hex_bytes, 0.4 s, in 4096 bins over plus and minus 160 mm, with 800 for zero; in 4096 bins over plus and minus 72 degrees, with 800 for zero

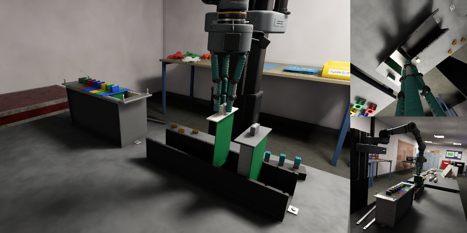R 129 183 559, 0 100 0, -79 0 61, 20. Base. Camera 408, 1 36 93, 100 -2 0

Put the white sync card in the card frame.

80A80534E800800800FFF800800800
